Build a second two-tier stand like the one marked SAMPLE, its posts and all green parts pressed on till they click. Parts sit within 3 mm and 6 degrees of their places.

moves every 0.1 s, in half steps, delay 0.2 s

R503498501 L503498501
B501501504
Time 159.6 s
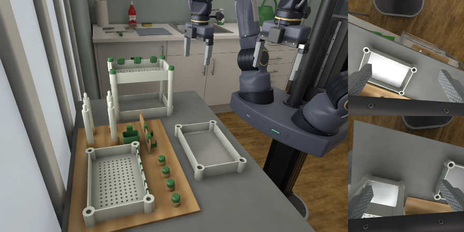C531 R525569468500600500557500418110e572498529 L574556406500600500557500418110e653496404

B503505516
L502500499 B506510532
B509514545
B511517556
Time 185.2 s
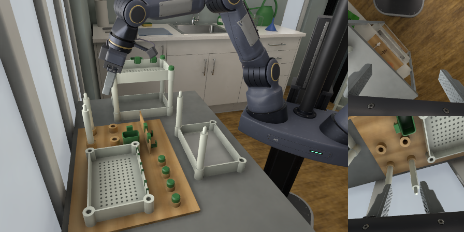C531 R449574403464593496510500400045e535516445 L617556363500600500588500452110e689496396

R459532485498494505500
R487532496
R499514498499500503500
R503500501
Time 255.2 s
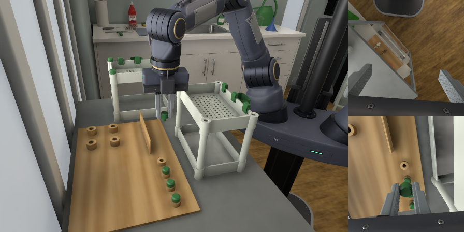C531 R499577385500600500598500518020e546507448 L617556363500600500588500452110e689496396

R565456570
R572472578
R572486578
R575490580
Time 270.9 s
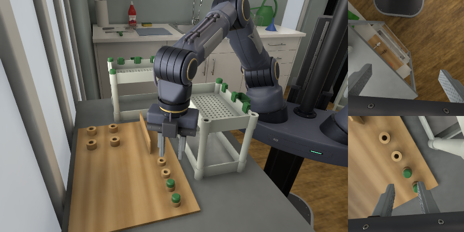C531 R504601358500600500598500482036e541522424 L617556363500600500588500452110e689496396

R501540502
R501516502
hold
hold
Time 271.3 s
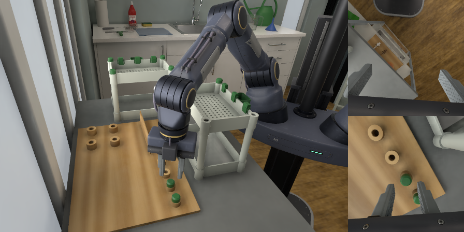C531 R504611358500600500598500482036e540525422 L617556363500600500588500452110e689496396

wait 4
R501498502
hold
hold
R501518502500502500500
R501538502
R502542504
R501528502
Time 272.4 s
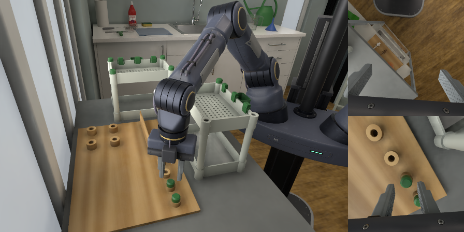C531 R504616358500600500598500481036e539527421 L617556363500600500588500452110e689496396

R501516502
hold
hold
hold
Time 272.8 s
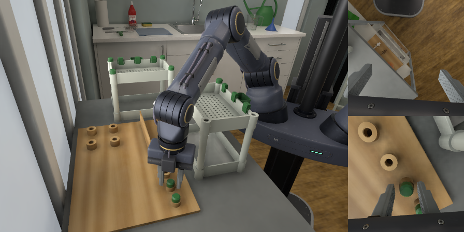C531 R503620358500600500598500481036e538528420 L617556363500600500588500452110e689496396

R503498501500500500464
hold
hold
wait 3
R501486502
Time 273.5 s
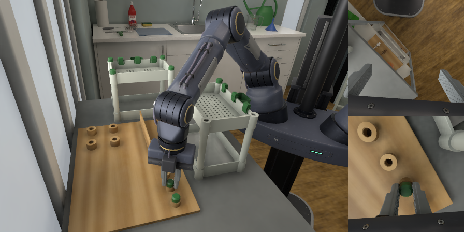C531 R503620358500600500598500481020e538528420 L617556363500600500588500452110e689496396

R501466502
R503440501
R504416503
R504402503
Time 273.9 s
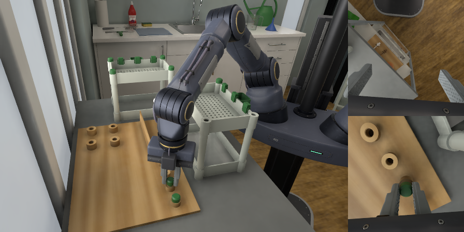C531 R503615358500600500598500481020e539525422 L617556363500600500588500452110e689496396

R510396502
R522394502
R536400504
R555416505
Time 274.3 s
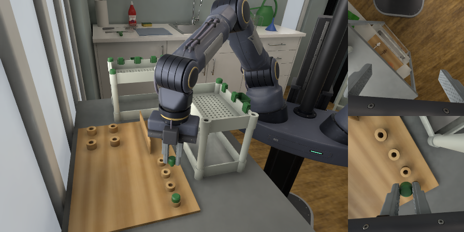C531 R505594358500600500598500481020e544519426 L617556363500600500588500452110e689496396

R579438509
R593450515
R595456523
R595458532
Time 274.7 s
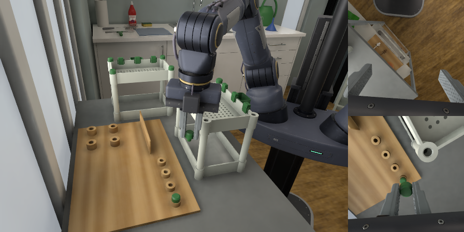C531 R519578359500600500598500481020e551510432 L617556363500600500588500452110e689496396

R590460539
R587458545
R584458553
R579468556
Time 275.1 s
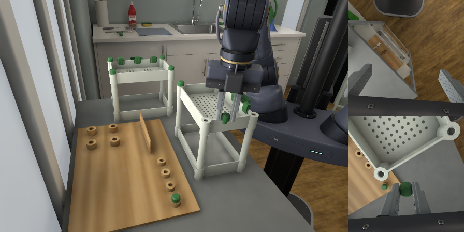C531 R539568367500600500598500481020e559502444 L618556363500600500588500452110e689496396

R573482559499498498500
R555506546
R525534523
R505538506
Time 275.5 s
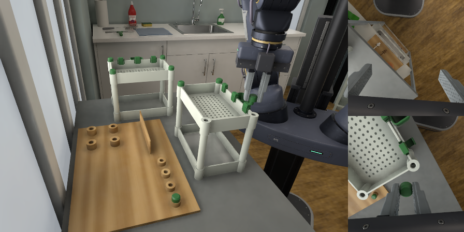C531 R555563379500600499598500482020e562498458 L618556363500600500588500452110e688496396

R501520502
hold
hold
hold
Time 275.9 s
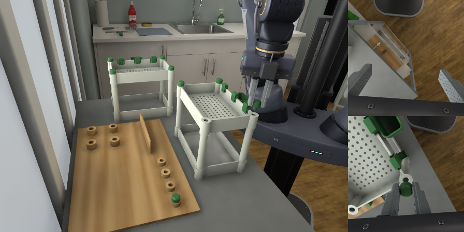C531 R557569380500600500598500482020e562498458 L617556363500600500588500452110e688496396

R501508502501500502500
R501518502
R501520502
R499516503
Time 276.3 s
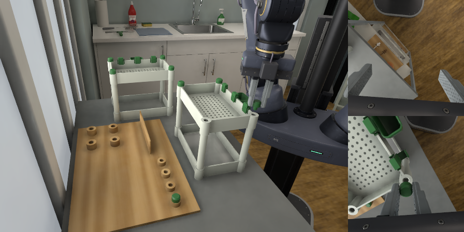C531 R557570380500600500598500482020e562498457 L618556363500600500588500452110e688496396

R502516504
R501516502
R501518502
R501520502
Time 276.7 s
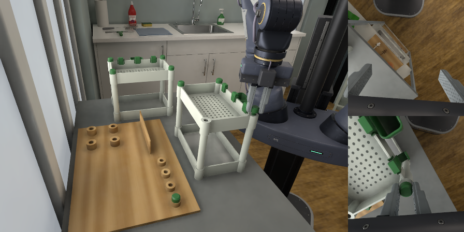C531 R557575380500600500598500482020e562498456 L618556363500600500588500452110e688496396

R501524502
R501530502
R502532504
hold
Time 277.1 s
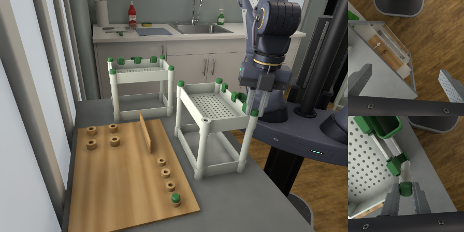C531 R557576380499600499598500482020e562498456 L618556363500600500588500452110e688496396

hold
hold
R501518502
R501508502
R501500502
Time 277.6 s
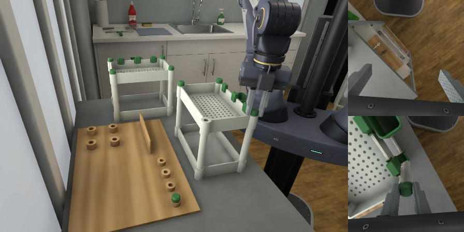C531 R557576380499600499598500482020e562498456 L618556363500600500588500452110e688496396

R501496502
R501494502
R502494504
hold
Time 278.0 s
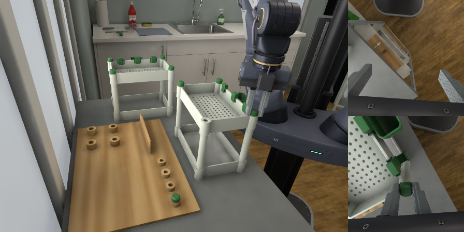C531 R557576380500600500598500482020e562498456 L617556363500600500588500452110e688496396

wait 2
R501498502501500502516
hold
R501500502
hold
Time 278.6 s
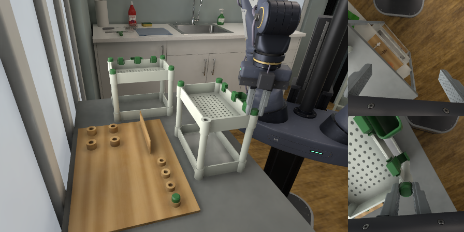C531 R557575380500600499598500482020e562498457 L617556363500600500588500452110e689496396

R501496502
R501472502
R498450496
R480460474500498500500
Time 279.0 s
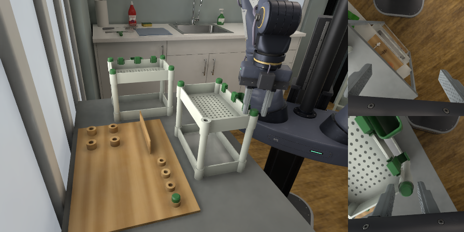C531 R557574380499600500598501482036e562498457 L618556363500600500588500452110e689496396

R460482449
R444512435500496500500
R435532432500494500500
R430540435500494500500
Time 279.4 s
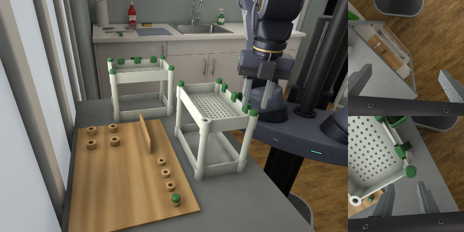C531 R551568372500600500599500483036e560500447 L618556363500600500588500452110e688496396

R427542438500494500500
R421542444498494501500
R419540452498494501500
R413542458498494501500
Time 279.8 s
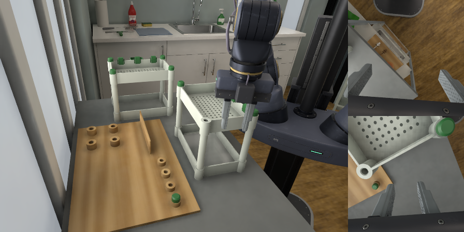C531 R535577358500600501599500488036e554509431 L617556363500600500588500452110e689496396

R414544464498496501500
R420554472498496501500
R431566480498496501500
R453584488
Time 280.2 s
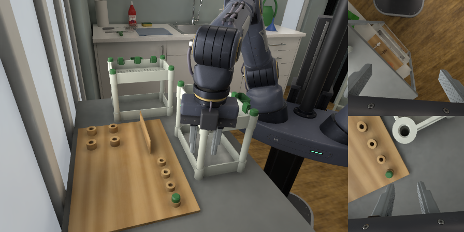C531 R516587349500600500600500492036e546522419 L617556363500600500588500452110e689496396

R474592493
R490580498501498502500
R498560501
R501530502498500501500
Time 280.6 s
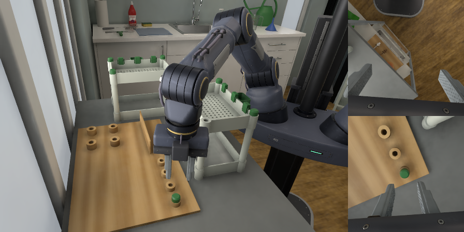C531 R507605346500600500600500493036e542531414 L617556363500600500588500452110e689496396

R501508502
hold
hold
R504520503
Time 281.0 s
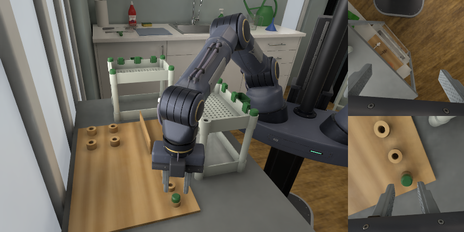C531 R507611346500600500600500494036e541532414 L617556363500600500588500452110e689496396

R504540503
R504540503
R503530501
R501516502
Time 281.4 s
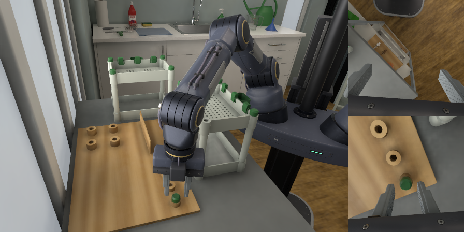C531 R507617346500600500600500494036e540534413 L617556363500600500588500452110e689496396

hold
hold
hold
R503498501500500500464
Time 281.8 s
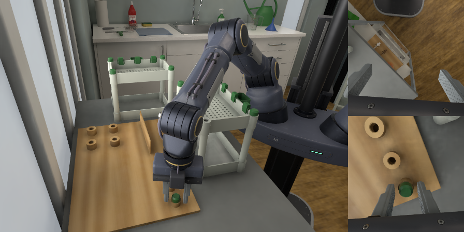C531 R507620346500600500600500494036e540534412 L617556363500600500588500452110e689496396

hold
hold
hold
R501498502
hold
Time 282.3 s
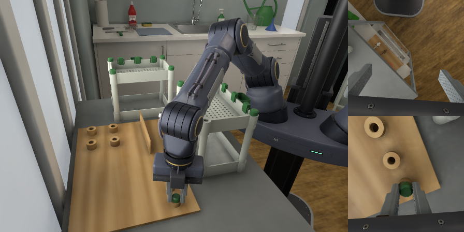C531 R507620346500600500600500494020e540534412 L617556363500600500588500452110e689496396

R501488502
R501468502
R503446501
R503426501
R502412504
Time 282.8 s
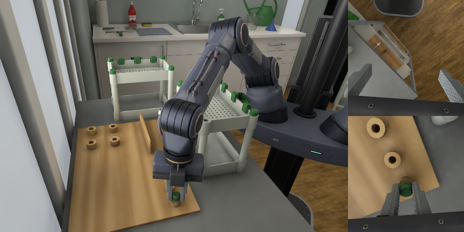C531 R507616346500600500600500494020e541532413 L617556363500600500588500452110e689496396

R505404509
R513404516
R517406525
R523414535
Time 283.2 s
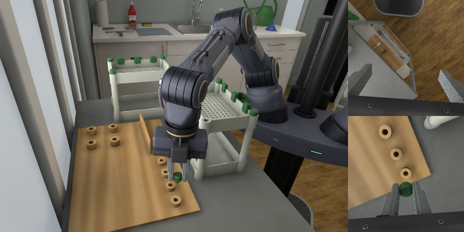C531 R508596347500600500600500494020e544525417 L617556363500600500588500452110e689496396

R530416545e513456547
R537424553e516452557
R540432560
R545440565
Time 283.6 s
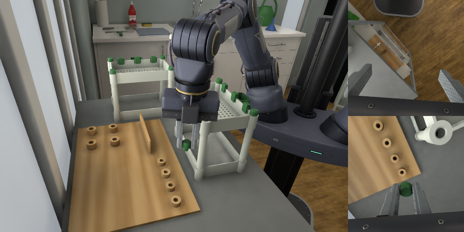C531 R513578355500600500600500494020e548515428 L617556363500600500588500452110e689496396

R547446568
R539472554
R522512529
R508526512
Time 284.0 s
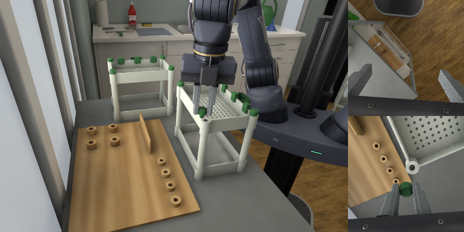C531 R523565369500600499600500494020e553505443 L618556363500600500588500452110e689496396

R502516504
hold
hold
R501508502
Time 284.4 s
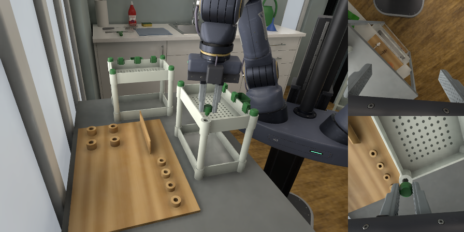C531 R524569371500600500600500494020e553504444 L617556363500600500588500452110e689496396

R501516502
R501518502
R501516502
R501516502
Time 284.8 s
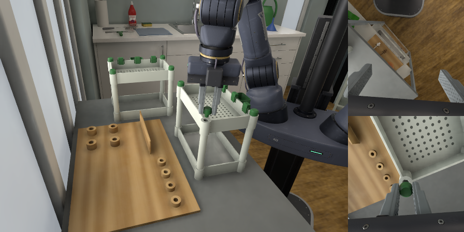C531 R524572371500600500600500494020e553505444 L617556363500600500588500452110e689496396

R501518502
R501520502
R501520502
R501526502500500500500
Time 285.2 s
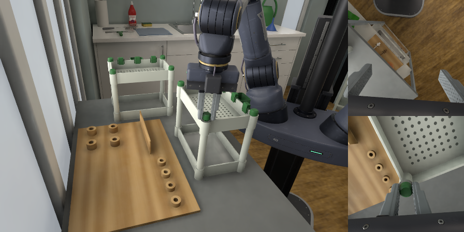C531 R524576371500600500600500494020e552505444 L617556363500600500588500452110e689496396

R501532502
R501532502
hold
hold
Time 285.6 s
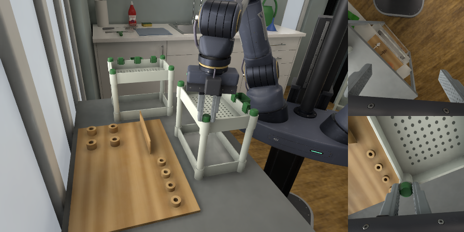C531 R524576371500600499600500494020e552505444 L618556363500600500588500452110e688496396

R501520502
R501506502
R501500502
R501494502
hold
